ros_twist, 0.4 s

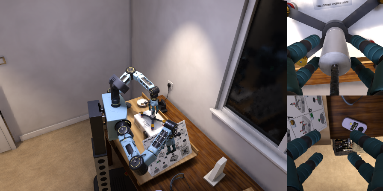R 335 -370 404, 0 0 -100, 20 -98 0, 38, tips 19 -27 131, 19 28 131, -19 27 131, -19 -27 131. L 403 152 297, 1 0 -100, -12 99 0, 40, tips 19 28 131, 19 -28 131, -19 -28 131, -19 28 131. Base. Camera -115 -1277 1607, 23 77 -60, 96 -27 3

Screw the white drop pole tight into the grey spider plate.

right_twist: {linear: {x: 0.000, y: 0.000, z: 0.000}, angular: {x: 0.00, y: 0.00, z: 0.00}}
right_gripper: {position: 0.039}
right_thumb: {thumb_x: 0.000, thumb_y: 0.000, thumb_z: 0.000}
right_index: {index_x: 0.000, index_y: 0.000, index_z: 0.000}
right_middle: {middle_x: 0.000, middle_y: 0.000, middle_z: 0.000}
right_ring: {ring_x: 0.000, ring_y: 0.000, ring_z: 0.000}
left_twist: {linear: {x: 0.000, y: 0.000, z: 0.002}, angular: {x: 0.00, y: 0.00, z: -0.03}}
left_gripper: {position: 0.015}
left_thumb: {thumb_x: 0.000, thumb_y: -0.032, thumb_z: 0.000}
left_index: {index_x: 0.000, index_y: 0.034, index_z: 0.000}
left_middle: {middle_x: 0.000, middle_y: 0.034, middle_z: 0.000}
left_ring: {ring_x: 0.000, ring_y: -0.033, ring_z: 0.001}
cmd_vel: {linear: {x: 0.000, y: 0.000}, angular: {z: 0.000}}
